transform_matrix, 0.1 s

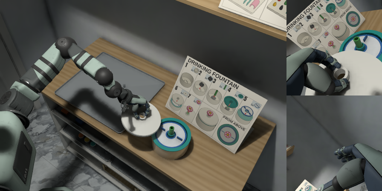R 445 -335 341, 54 83 16, 83 -55 4, 81, tips 13 -10 103, 18 89 104, 3 90 105, -11 90 102. L 556 243 185, 11 -24 -96, -90 -44 1, 26, tips 15 -20 104, 20 -56 105, 5 -61 106, -8 -36 47. Camera 503 -506 1193, 5 65 -76, 100 -8 0
right matrix: -0.117 0.832 0.542 0.445 -0.112 -0.553 0.826 -0.335 0.987 0.036 0.157 0.341; gripper: 0.081; thumb: 0.013 -0.010 0.103; index: 0.018 0.089 0.104; middle: 0.003 0.090 0.105; ring: -0.011 0.090 0.102
left matrix: 0.423 -0.899 0.110 0.556 -0.867 -0.437 -0.240 0.243 0.264 0.006 -0.965 0.185; gripper: 0.026; thumb: 0.015 -0.020 0.104; index: 0.020 -0.056 0.105; middle: 0.005 -0.061 0.106; ring: -0.008 -0.036 0.047

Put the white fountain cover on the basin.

right matrix: -0.117 0.832 0.542 0.445 -0.111 -0.553 0.826 -0.335 0.987 0.036 0.157 0.341
left matrix: 0.419 -0.899 0.126 0.566 -0.864 -0.437 -0.249 0.239 0.279 -0.004 -0.960 0.186; gripper: 0.011; thumb: 0.015 -0.039 0.099; index: 0.018 -0.049 0.103; middle: 0.005 -0.048 0.102
